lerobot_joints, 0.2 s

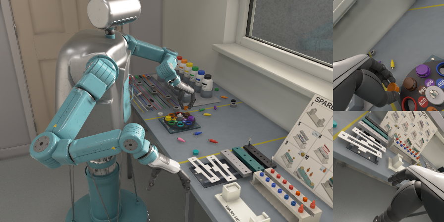R joints -33 42 54 126 65 -72 -5, 320 -495 59, 0 0 -100, 100 0 0, 96, tips 15 -12 123, 23 106 124, 6 106 125. L joints 75 31 -86 131 32 -110 106, 420 105 58, 1 -1 -100, -96 -29 0, 18, tips 15 -30 124, 24 -62 125, 6 -63 125. Torso joints 263. Base. Camera 302 -1274 725, 1 89 -45, 100 -1 1
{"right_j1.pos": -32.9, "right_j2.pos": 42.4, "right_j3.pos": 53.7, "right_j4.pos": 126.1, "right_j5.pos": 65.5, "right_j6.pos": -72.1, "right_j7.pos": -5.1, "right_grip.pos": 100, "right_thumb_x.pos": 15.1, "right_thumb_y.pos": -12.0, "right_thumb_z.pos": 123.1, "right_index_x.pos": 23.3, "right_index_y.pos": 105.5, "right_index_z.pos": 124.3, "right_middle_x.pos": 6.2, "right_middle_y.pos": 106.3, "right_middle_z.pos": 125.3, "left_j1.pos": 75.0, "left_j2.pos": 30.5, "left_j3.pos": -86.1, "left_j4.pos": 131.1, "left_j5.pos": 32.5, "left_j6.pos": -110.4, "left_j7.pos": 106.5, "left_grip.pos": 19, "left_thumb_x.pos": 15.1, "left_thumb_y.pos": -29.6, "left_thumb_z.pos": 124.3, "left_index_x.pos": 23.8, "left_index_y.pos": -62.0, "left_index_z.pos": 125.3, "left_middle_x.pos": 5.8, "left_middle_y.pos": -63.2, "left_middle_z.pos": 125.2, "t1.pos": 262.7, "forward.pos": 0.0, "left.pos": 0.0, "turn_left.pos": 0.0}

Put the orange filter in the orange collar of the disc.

{"right_j1.pos": -32.9, "right_j2.pos": 42.4, "right_j3.pos": 53.7, "right_j4.pos": 126.0, "right_j5.pos": 65.5, "right_j6.pos": -72.1, "right_j7.pos": -5.2, "right_grip.pos": 100, "right_thumb_x.pos": 15.1, "right_thumb_y.pos": -12.0, "right_thumb_z.pos": 123.1, "right_index_x.pos": 23.3, "right_index_y.pos": 105.5, "right_index_z.pos": 124.3, "right_middle_x.pos": 6.2, "right_middle_y.pos": 106.3, "right_middle_z.pos": 125.3, "left_j1.pos": 84.9, "left_j2.pos": 20.7, "left_j3.pos": -97.6, "left_j4.pos": 134.5, "left_j5.pos": 43.9, "left_j6.pos": -116.3, "left_j7.pos": 129.7, "left_grip.pos": 4, "left_thumb_x.pos": 15.7, "left_thumb_y.pos": -39.7, "left_thumb_z.pos": 121.7, "left_index_x.pos": 23.2, "left_index_y.pos": -57.3, "left_index_z.pos": 123.7, "left_middle_x.pos": 5.7, "left_middle_y.pos": -57.5, "left_middle_z.pos": 123.2, "t1.pos": 262.8, "forward.pos": -0.1, "left.pos": 0.2, "turn_left.pos": 0.0}
